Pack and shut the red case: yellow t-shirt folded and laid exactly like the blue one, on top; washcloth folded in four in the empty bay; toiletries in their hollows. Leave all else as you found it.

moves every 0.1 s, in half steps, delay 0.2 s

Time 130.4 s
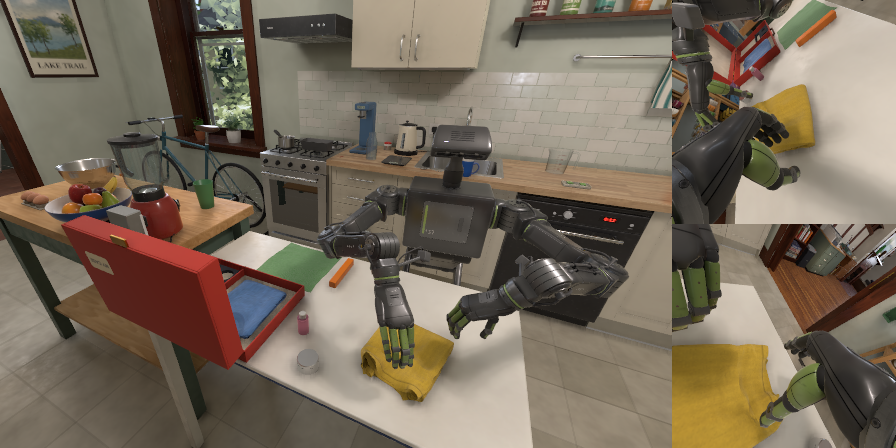C527 R539638380500600500518500402096t515488623i521606624m504606625r487607622l472604602e503620465 L588638390500600500594500466046t515484625i521423625m504423625r487422622l472420609e672612412

R477498527502508501500 L480498511500508500500 B505492521
R481498524502508501500 L482498512500508500500 B505493520
R481498522500506500500 L484498512500508500500 B504493519
R484498521500506500500 L487498510500508500500 B504494517
R484498521500506500500 L489498510500506500500 B503495515
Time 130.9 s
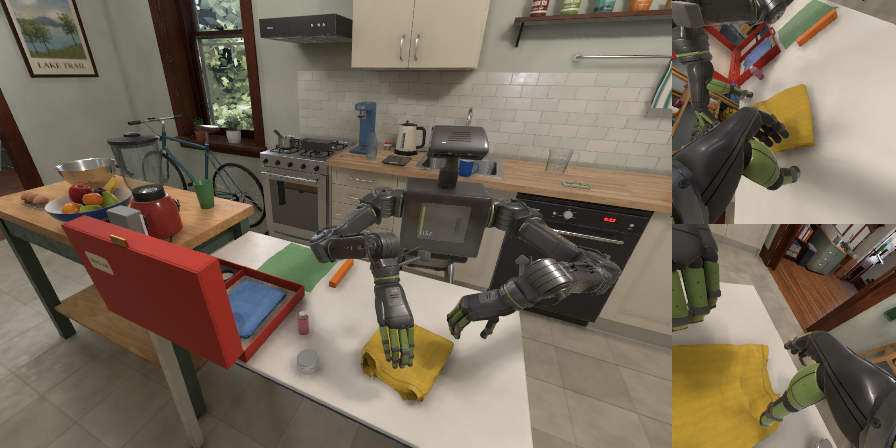C527 R539638380500600500518500402096t515488623i521606624m504606625r487607622l472604602e496622461 L588638390500600500594500467046t515484625i521423625m504423625r487422622l472420609e671612415

R486498518500506500500 L489498510499504502500 B503495513
R491498516500504500500 L492498508499504502500 B503496512
R493498512500504500500 L491498505500504500500 B502496510
R494498508 L494498504 B501497507
R497496507 L498498505500502500500 B501498505
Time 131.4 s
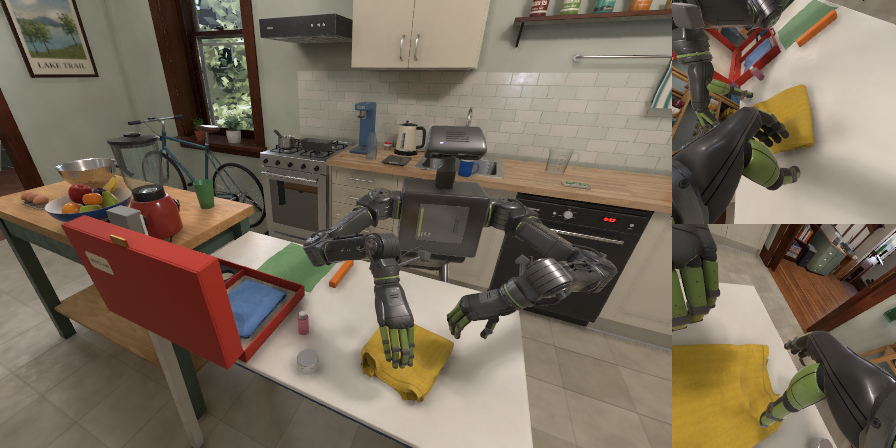C527 R540638380500600500518500402096t515488623i521606624m504606625r487607622l472604602e492623457 L588638390500600500594500467046t515484625i521423625m504423625r487422622l472420609e670612417

R499496506 L498496505
L501498503
L502498501
hold
hold
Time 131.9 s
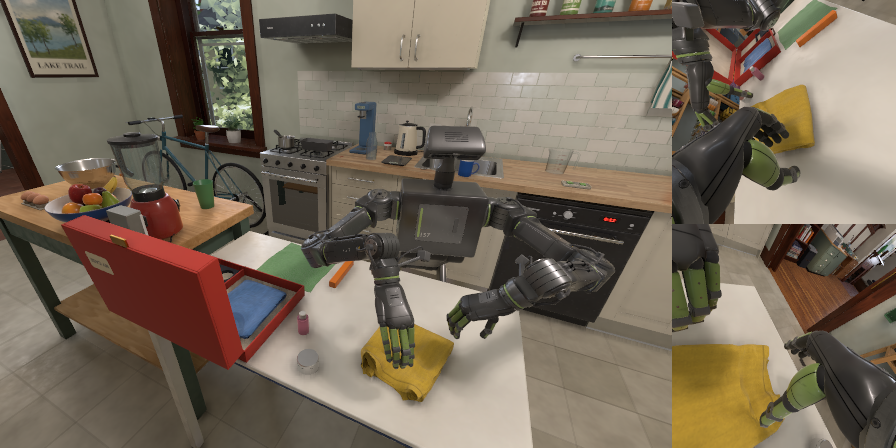C527 R539638380500600500519500402096t515488623i521606624m504606625r487607622l472604602e491623456 L588638390500600500594500467046t515484625i521423625m504423625r487422622l472420609e669612417

R509500495502490501500t500505501i500496501m500495500r500495500l500497502 L495500502501504503500t500499500i500501500m500501500r500501500l500501500
R516502489503480503500t500513501i500488501m500488500r500488500l500491504 L489504504502508505500
R519504486505476504500t500514501i500486501m500488500r500488500l500491504 L487506505502510505500
R518504488505476504500i500489500m500488500r500488500l500493503 L487504505502510505500
R520502489505476502500i500489500m500488500r500488500l500490503 L485504504502510505500
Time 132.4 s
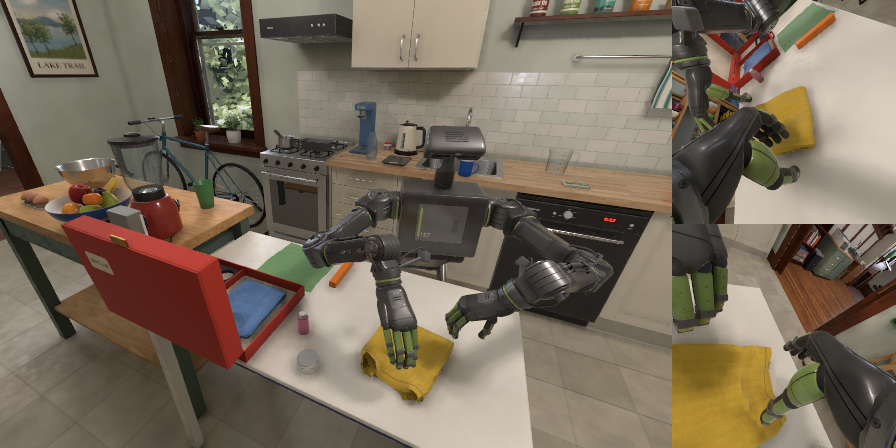C527 R541639379499600501526502403092t515493624i521600626m504601625r487601622l472600604e492622455 L587639390498600501593502464045t515483625i521424625m504423625r487423622l472421609e668613417

R520502489504476502500i500489500m500488500r500488500l500488503 L487504505503510503500
R520504489503476503500t500502498i500490500m500490500r500494500 L487504505503512503500
R518504488505476504500t500509499i500496500m500495500r500495500l500494500 L485506504502510505500
R518504488505476504500t500511500i500498500m500497500 L485506504502510505500
R519502486503476503500t500510500i500494499m500496499r500497500 L487504505502510505500
